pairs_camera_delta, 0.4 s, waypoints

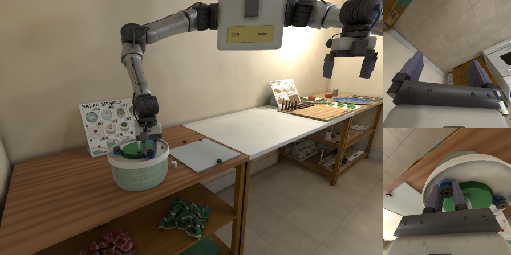R -162 86 795, 1 95 32, -97 9 -23, 25. L 477 -166 632, 1 95 32, 98 4 -17, 94. Base. Camera 498, -1 -95 -32

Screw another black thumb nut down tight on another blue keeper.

R: position x=+0 y=+0 z=+0 rotation rx=+0.6 ry=+42.7 rz=+14.5 grip=-25 | base forward=+0 left=+0 turn_left=+0.0
